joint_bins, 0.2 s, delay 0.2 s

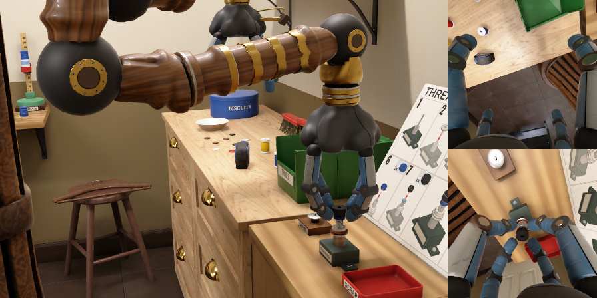R joints 13 -11 -1 110 0 -98 82, 445 -316 97, 0 0 -100, -7 -100 0, 36, tips 0 -28 179, 27 0 179, 0 28 179, -27 0 179. L joints -73 41 88 107 -43 -104 63, 586 131 259, 0 0 -100, 0 -100 0, 195, tips 0 110 179, 110 0 179, 0 -110 179, -110 0 179. Torso joints 631. Camera -255 -940 444, 57 78 -25, 80 -60 -4

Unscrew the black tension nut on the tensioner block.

128 128 128 128 128 128 127 35 128 130 128 126 128 128 128 126 128 130 128 128 128 128 128 128 128 128 128 255 128 128 128 128 128 128 128 128 128 128 128 128 128
